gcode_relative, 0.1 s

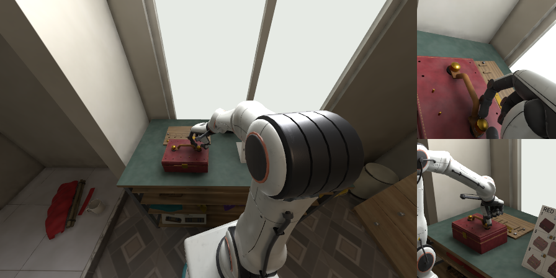R 584 9 123, 3 3 -100, 94 35 4, 0, tips 11 53 154, 38 81 158, 9 64 99, -14 59 88, -31 57 80. Base. Camera 21 131 709, 70 -22 -67, -30 -95 0

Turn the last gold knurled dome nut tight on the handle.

M100 (thumb) 1.8 -1.1 -0.4
M100 (index) -1.8 1.0 -0.3
